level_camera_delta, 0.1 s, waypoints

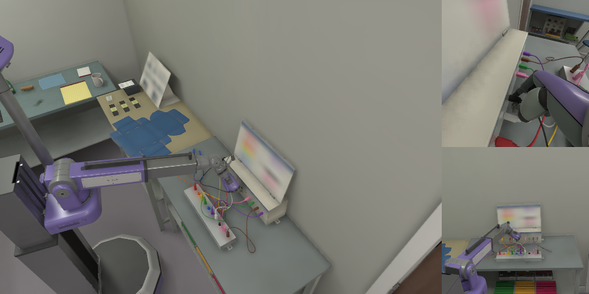R 63 1318 1021, 33 88 34, 43 17 -89, 0, tips 9 44 119, 15 69 123, 7 33 71, -8 28 64, -17 31 56. Base. Camera 1392, -2 70 71, 100 3 0

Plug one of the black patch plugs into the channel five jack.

R500500500500501500505t504487502i500505500m500501506r500499505l500500508 B500500500
